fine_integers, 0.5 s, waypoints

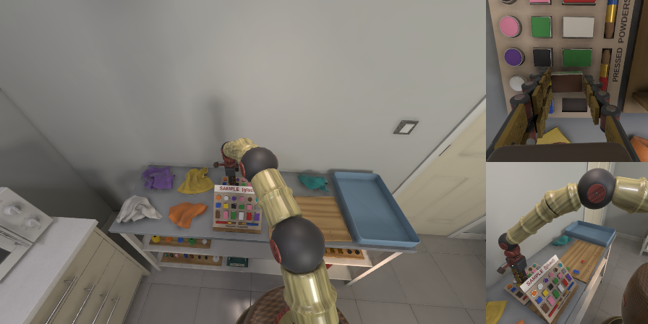R 771 84 866, -1 -1 -100, -97 23 1, 41. Base. Camera 62 175 1742, 70 -16 -69, -22 -98 0
77088,8365,86560,19450,-24542,15,4113,0,0,0

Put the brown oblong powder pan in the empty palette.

77283,14080,85652,18835,-25123,-36,3544,4,4,2
